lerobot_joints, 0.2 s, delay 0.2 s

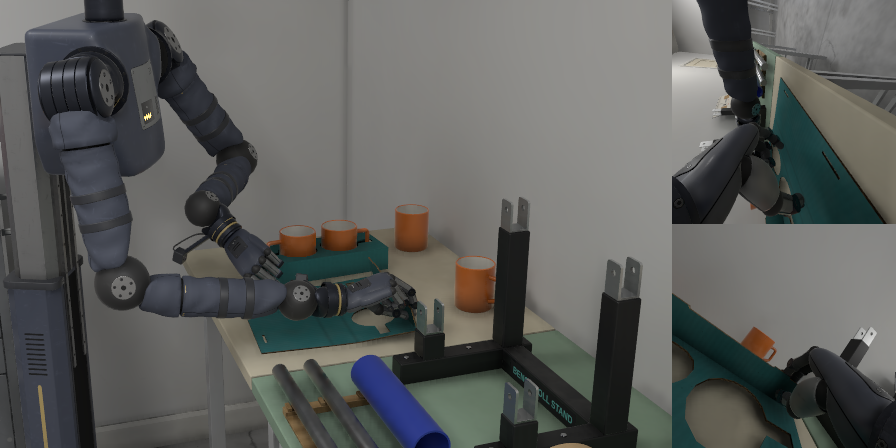R joints 8 8 -22 77 -33 3 43, 619 -74 886, 69 27 -68, 63 25 74, 0, tips 15 43 123, 23 57 124, 5 55 125, -10 43 56, -22 42 51. L joints 29 28 -94 119 -26 -71 19, 361 -1 890, 66 25 -71, -36 93 0, 47, tips 15 -4 124, 15 -89 124, 6 -43 74, -10 -40 66, -22 -39 60. Torso joints 824. Base. Camera 645 -1746 1622, -9 94 -32, 100 10 0
{"right_j1.pos": 8.4, "right_j2.pos": 7.9, "right_j3.pos": -21.7, "right_j4.pos": 77.1, "right_j5.pos": -33.1, "right_j6.pos": 3.0, "right_j7.pos": 43.3, "right_grip.pos": 0, "right_thumb_x.pos": 14.9, "right_thumb_y.pos": 42.6, "right_thumb_z.pos": 122.9, "right_index_x.pos": 22.9, "right_index_y.pos": 56.6, "right_index_z.pos": 124.0, "right_middle_x.pos": 5.2, "right_middle_y.pos": 54.8, "right_middle_z.pos": 125.1, "right_ring_x.pos": -9.7, "right_ring_y.pos": 43.1, "right_ring_z.pos": 56.0, "right_little_x.pos": -21.9, "right_little_y.pos": 42.1, "right_little_z.pos": 50.7, "left_j1.pos": 29.0, "left_j2.pos": 27.8, "left_j3.pos": -93.8, "left_j4.pos": 118.8, "left_j5.pos": -26.4, "left_j6.pos": -71.1, "left_j7.pos": 18.6, "left_grip.pos": 49, "left_thumb_x.pos": 15.0, "left_thumb_y.pos": -4.0, "left_thumb_z.pos": 123.8, "left_index_x.pos": 15.2, "left_index_y.pos": -89.4, "left_index_z.pos": 124.1, "left_middle_x.pos": 6.3, "left_middle_y.pos": -43.4, "left_middle_z.pos": 74.2, "left_ring_x.pos": -10.0, "left_ring_y.pos": -40.0, "left_ring_z.pos": 65.9, "left_little_x.pos": -21.6, "left_little_y.pos": -39.0, "left_little_z.pos": 60.0, "t1.pos": 823.8, "forward.pos": 0.0, "left.pos": 0.0, "turn_left.pos": 0.0}

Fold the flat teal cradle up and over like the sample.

{"right_j1.pos": 8.2, "right_j2.pos": 7.4, "right_j3.pos": -21.0, "right_j4.pos": 76.8, "right_j5.pos": -33.2, "right_j6.pos": 3.7, "right_j7.pos": 43.0, "right_grip.pos": 0, "right_thumb_x.pos": 20.3, "right_thumb_y.pos": 72.5, "right_thumb_z.pos": 107.0, "right_index_x.pos": 20.6, "right_index_y.pos": 42.4, "right_index_z.pos": 117.9, "right_middle_x.pos": 5.0, "right_middle_y.pos": 34.9, "right_middle_z.pos": 113.1, "right_ring_x.pos": -9.9, "right_ring_y.pos": 42.5, "right_ring_z.pos": 55.8, "right_little_x.pos": -21.2, "right_little_y.pos": 41.3, "right_little_z.pos": 51.3, "left_j1.pos": 28.7, "left_j2.pos": 28.4, "left_j3.pos": -94.0, "left_j4.pos": 117.6, "left_j5.pos": -27.1, "left_j6.pos": -69.2, "left_j7.pos": 19.3, "left_grip.pos": 49, "left_thumb_x.pos": 15.0, "left_thumb_y.pos": -3.9, "left_thumb_z.pos": 123.8, "left_index_x.pos": 15.3, "left_index_y.pos": -89.3, "left_index_z.pos": 124.2, "left_middle_x.pos": 6.3, "left_middle_y.pos": -43.4, "left_middle_z.pos": 74.3, "left_ring_x.pos": -10.0, "left_ring_y.pos": -40.1, "left_ring_z.pos": 65.7, "left_little_x.pos": -21.4, "left_little_y.pos": -39.1, "left_little_z.pos": 60.0, "t1.pos": 823.7, "forward.pos": 0.0, "left.pos": 0.0, "turn_left.pos": 0.0}
